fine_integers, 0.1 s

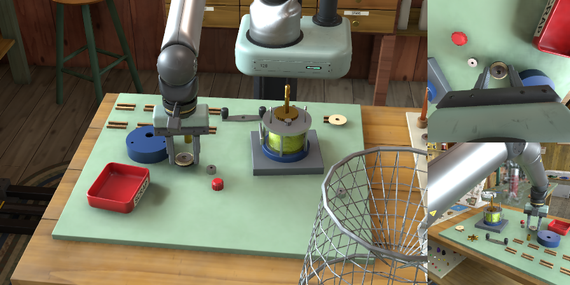R 653 -154 40, 0 0 -100, 14 -99 0, 40. Base. Camera 1685 81 855, -79 -13 -59, -14 99 -3
65258,-15390,4044,-31325,-2281,-23,4024,0,0,0

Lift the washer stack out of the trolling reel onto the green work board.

65257,-15389,2844,-31335,-2277,-38,3238,1,-1,0
